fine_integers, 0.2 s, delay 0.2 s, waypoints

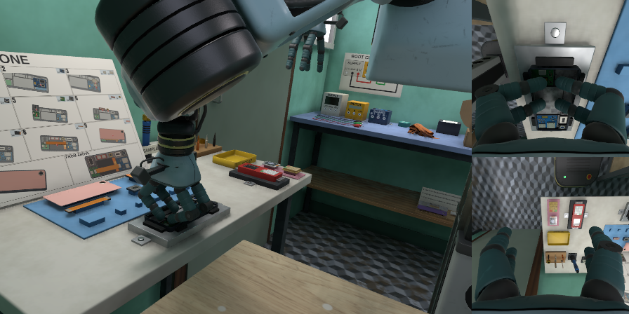R 353 -271 1122, 0 0 -100, 0 100 0, 112, tips 19 -66 131, 19 66 131, -19 66 131, -19 -66 131. L 363 216 830, 1 -5 -100, 100 0 1, 10, tips 18 14 109, 19 -12 107, -19 -14 109, -19 14 109. Base. Camera -9 659 1119, 49 -83 -26, -84 -53 11
35277,-27122,112242,6,-31413,-35,11170,1859,-6584,13116,1857,6568,13122,-1857,6568,13122,-1857,-6568,13122,36322,21558,83014,21857,21945,-502,968,1848,1367,10875,1857,-1221,10672,-1857,-1409,10895,-1857,1397,10922,0,0,0

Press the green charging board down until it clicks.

35564,-27016,112209,6,-31393,-32,11170,1860,-6583,13116,1857,6567,13122,-1857,6567,13123,-1857,-6567,13122,36447,21546,83681,21809,21878,-737,1804,1853,1527,11142,1857,-1821,11671,-1857,-1400,10904,-1857,1385,10931,-7,1,-4
